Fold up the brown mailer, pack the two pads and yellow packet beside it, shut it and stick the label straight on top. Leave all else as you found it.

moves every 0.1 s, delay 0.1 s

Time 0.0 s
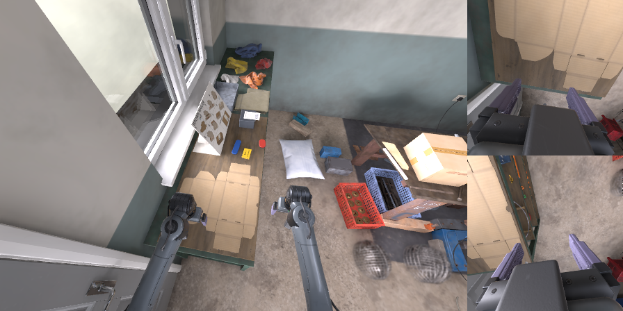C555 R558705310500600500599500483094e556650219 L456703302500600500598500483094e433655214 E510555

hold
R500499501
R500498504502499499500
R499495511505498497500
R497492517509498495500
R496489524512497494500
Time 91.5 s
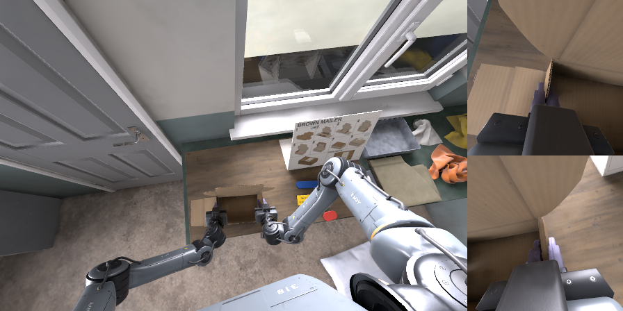C569 R534730277493576564600502508016e580627282 L479735272496578563600500508007e416641211 E483569

R501502499500500498506
hold
hold
hold
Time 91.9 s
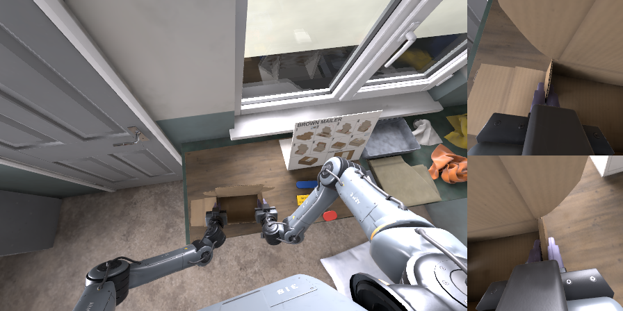C569 R535730277493576564600502508015e580627282 L479735272496578563600500508007e416641211 E483569

hold
hold
hold
R502505497497501498500
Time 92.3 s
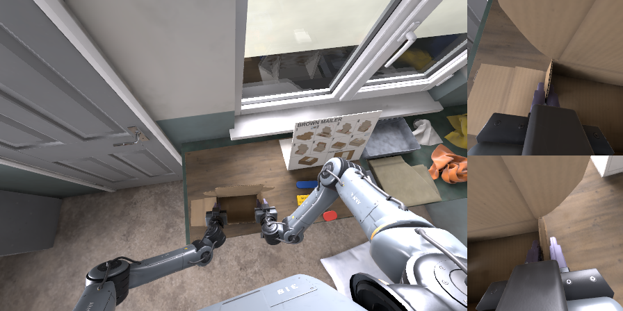C569 R535731277494576564600501508022e581627282 L479735272496578563600500508007e416641211 E483569

R503511495492501497500
R504511495492500498500
R504506497496500499490
R504503498498500499477
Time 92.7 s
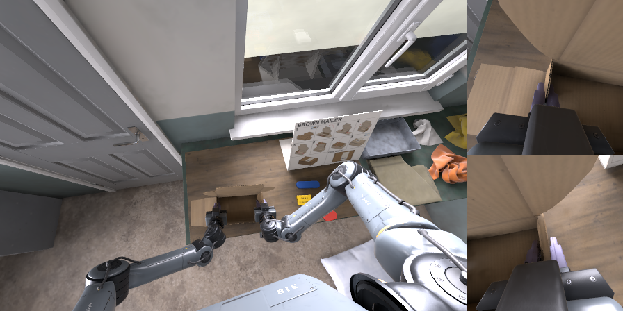C569 R535734276497581558600499507023e589628278 L479735272496578563600499507007e416641211 E483569

hold
hold
hold
hold
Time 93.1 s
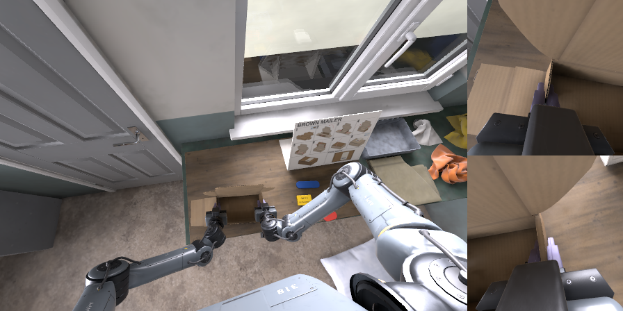C569 R535734276497582557600499508013e591628278 L479735272496578563600499508007e416641211 E483569

R501502498505500499496
R502503499509500500500
R501506498507500500496e479510496
R502510496504500499504e490512490
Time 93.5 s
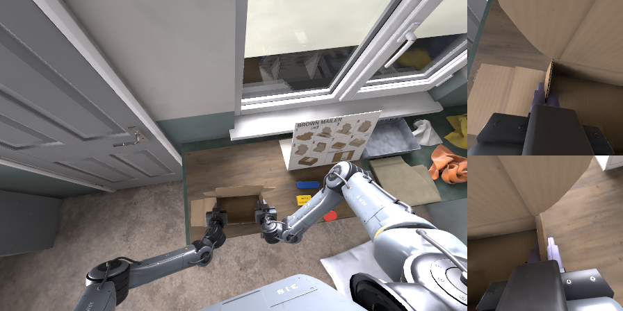C569 R535734276496579562600499508013e586629279 L479735272496578563600500507007e416641211 E483569

R502512495e491512489
R502513494e491511489
R502514493e490512488
R502515493e488513488
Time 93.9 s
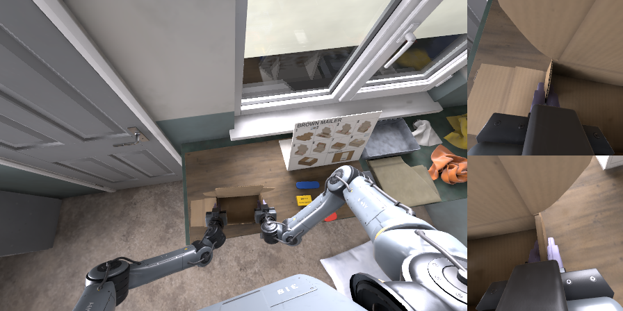C569 R535734276496579561600499508014e587630276 L479735272496578563600500507007e416641211 E483569

R502515493
R502515493
R502515493505500499500
hold
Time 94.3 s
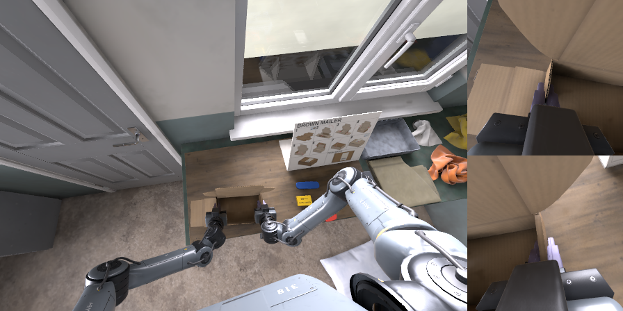C569 R535735276496580560600499508013e589631275 L479735272496578563600500508007e416641211 E483569

L499507496
L499503497
L499499497500500500521
L498498497
hold
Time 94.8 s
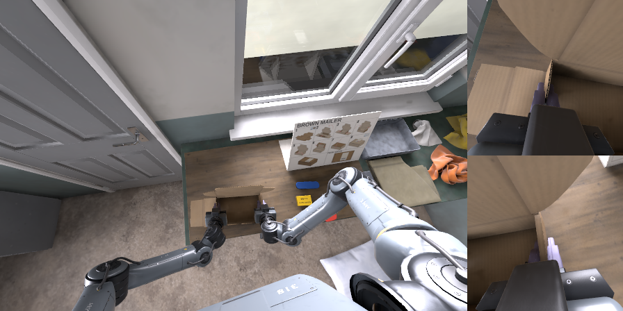C569 R535734276496580560600499508013e589631275 L479735272495578563600500507007e415641211 E483569

hold
hold
hold
L500500495498500500500
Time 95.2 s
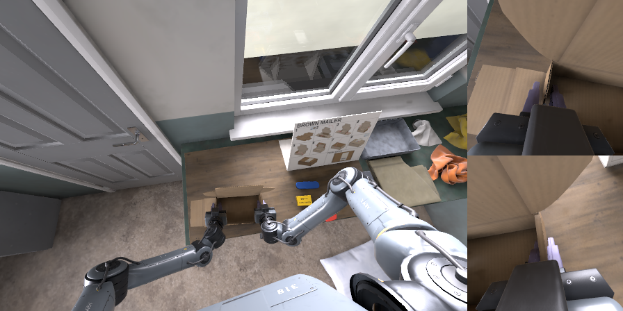C569 R535735276496580560600499508013e589631275 L479734273495578563600500508028e415641211 E483569

L500492493491500499500
L500483490485500499500
L499478490482500499500
L501478489481501498500
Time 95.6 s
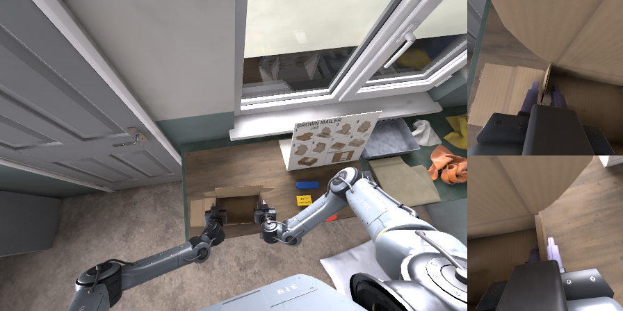C569 R535735276496580560600499507013e589631275 L479730271496584553600500508028e411639209 E483569

L499479490482501498500e506509471
L498480490482500499500e521515470
L493483491483500499500e536520468
L486487491484500499500
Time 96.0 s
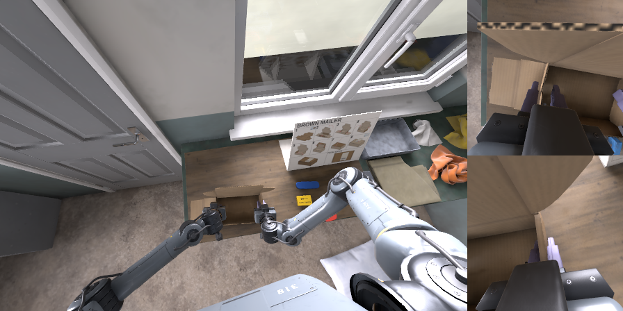C569 R535735276496580560600499507013e589631275 L480720268499596529600499507028e413642197 E483569

L476494489484500500472
L464503487483500500500
L456513486486500500500
L455522487492500500500
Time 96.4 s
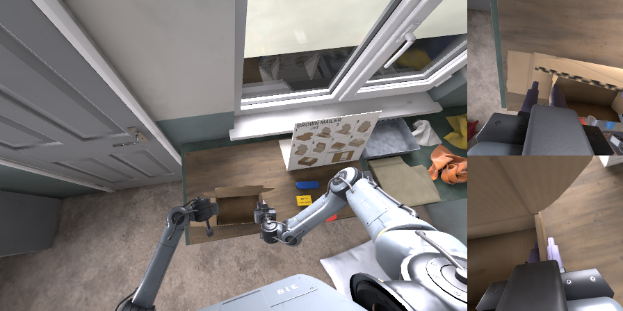C569 R535735276496580560600499507013e589631275 L469717266500600506600499507028e437650185 E483569

R502514494 L454526491
L453527493
L460524493
L471518494
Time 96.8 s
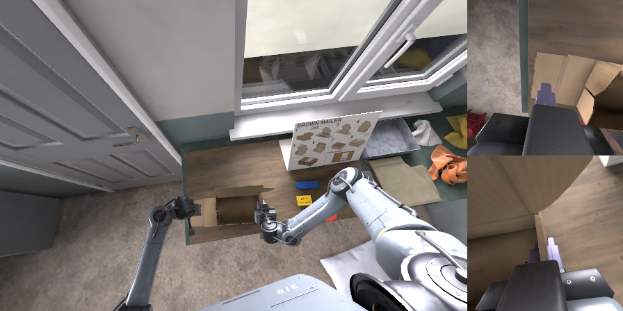C569 R535735276496580560600499507013e589631275 L450727263500600499600500507000e430649185 E483569

L483511495
L492505496
hold
hold
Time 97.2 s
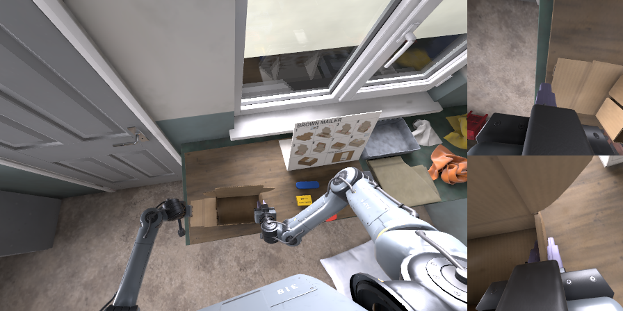C569 R535735276496580560600499507013e589631275 L441732262500600500600500507000e424647185 E483569

hold
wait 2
L500501495
hold
hold
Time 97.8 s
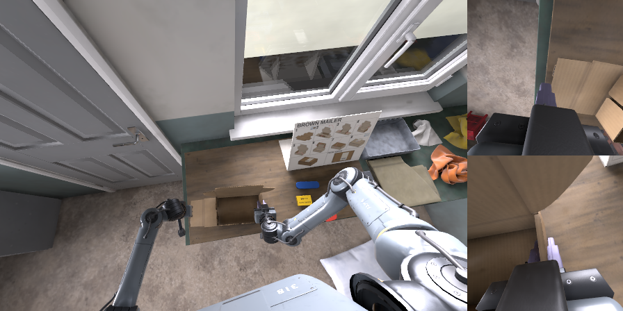C569 R535735276496580560600499507013e589631275 L442732262500600500600500507000e424647185 E483569

hold
L498508496500499500500
L497514495
L497513496500499500500
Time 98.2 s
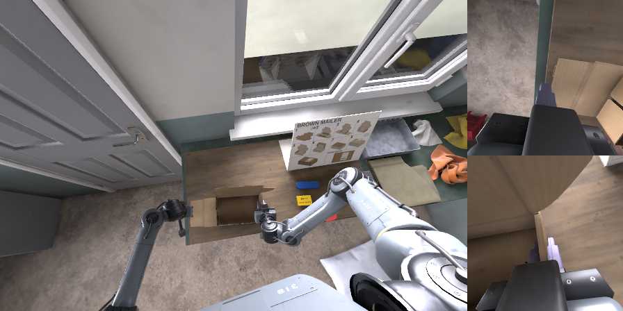C569 R535735275496580560600499507013e589631275 L441735261500600500600500508000e423647185 E483569

L500509497
L503506497
L505503497
L507502497
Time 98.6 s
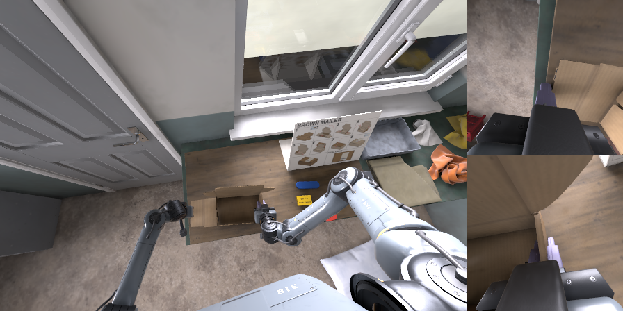C569 R535735275496580560600499508013e590631275 L442738262500600500600500508000e422646186 E483569

L508502497
L505501497500500497500
L504500496500500493500
L504499496501500488500e502501500
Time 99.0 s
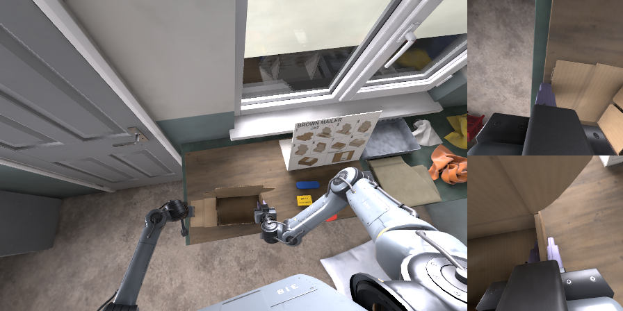C569 R535735275496580560600499508013e590631275 L443738262502600500600498509000e423647186 E483569

L504497496501500485500
L504496497501500483500
L505495497501500482500
L506494497502500481500
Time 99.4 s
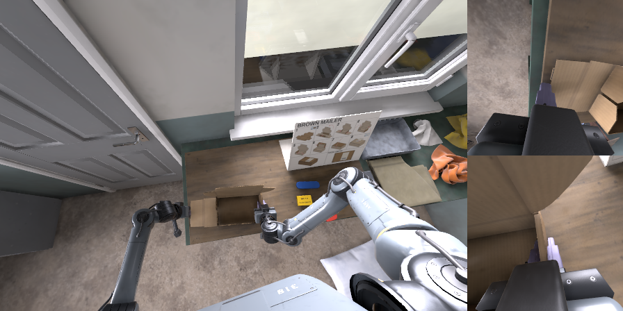C569 R535735275496580560600499508013e590631275 L443736262524597502597476509000e424647186 E483569

L507494497502501481500
L508495496501501481500
L510497497501500482500
L513499497501500483500e495497515
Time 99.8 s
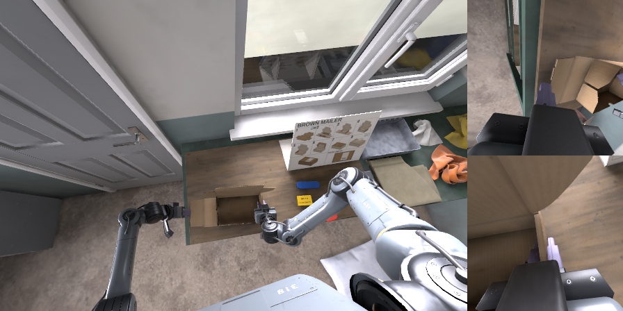C569 R535735275496580560600499507013e590631275 L444733262549587504587451507000e422646190 E483569

L518500497501500484500e493496516
L524500497501501487500e495498511
L530500497500501491500e500501505
L519496498e498500499
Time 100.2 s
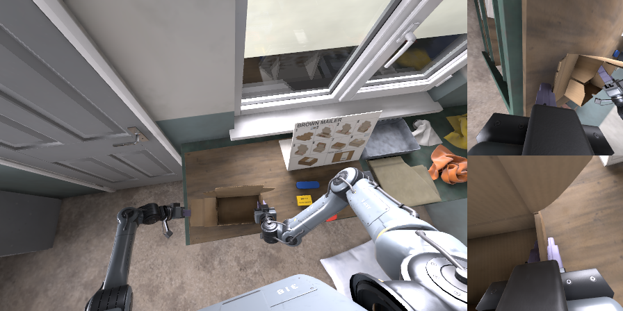C569 R535735275496580560600499507013e590631275 L451733262565575505575434506000e419645196 E483569

L515492498e496498495
L513489498e493497493
L513487498e493497493
L512488497e494498494
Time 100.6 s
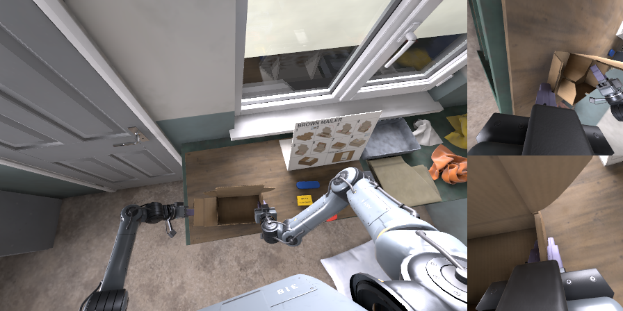C569 R535735275497580560600499507013e590631275 L455728263566575505575434506000e416644194 E483569

L510490497e495498495
L508490497e493497496
L509489498e491495497
L510490498e492496498
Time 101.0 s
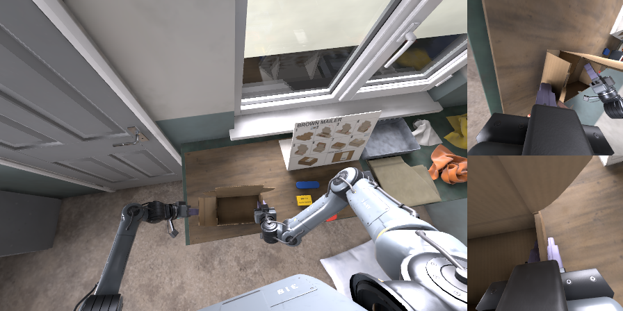C569 R535735275496580560600499507013e590631275 L459723263566575505574433506000e413643192 E483569

L512491498e496498498
L514492498500500500500
L515493498500500502500
L515494499
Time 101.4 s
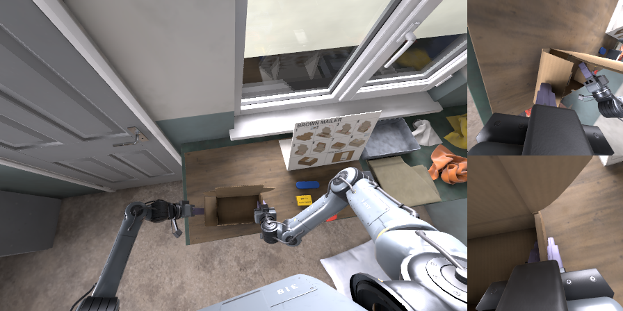C569 R535735275497580560600499507013e590631275 L465719263566575505575434506000e411642191 E483569

L513496498500500502536
L506502498
L500507497
L498506497
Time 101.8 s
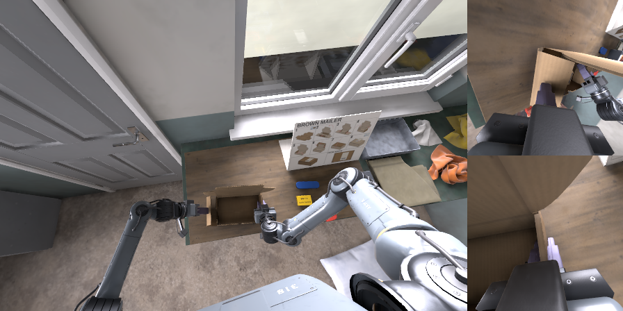C569 R535735275497580560600499507013e590631275 L469718264564576505576435506000e413643191 E483569

L499503497
hold
hold
hold
hold
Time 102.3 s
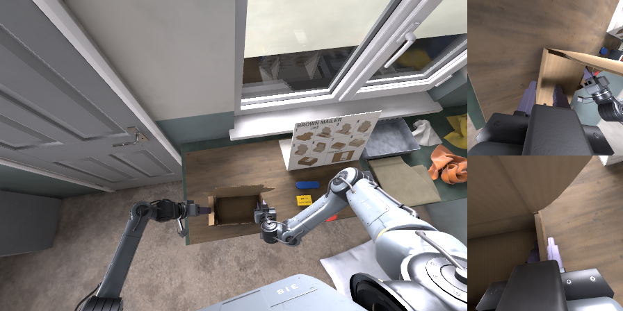C569 R535735275497580560600499507013e590631275 L469719264565576505576435506036e413643191 E483569

L509501499
L519501500
L523503500
L519504500499500502500
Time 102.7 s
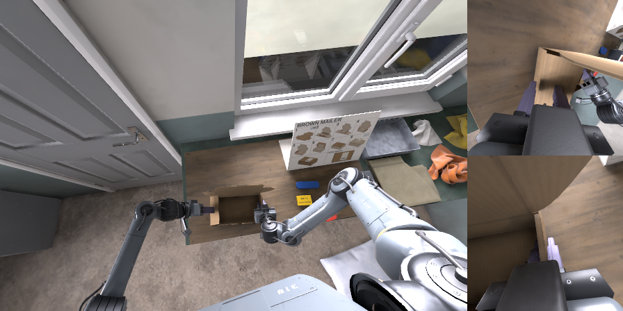C569 R535735275497580560600499507013e590631275 L474719264565576505576435506036e415644192 E483569

L511505499499500508500
L504505498499500515500
L501506497498500519500
L501506497498500519500
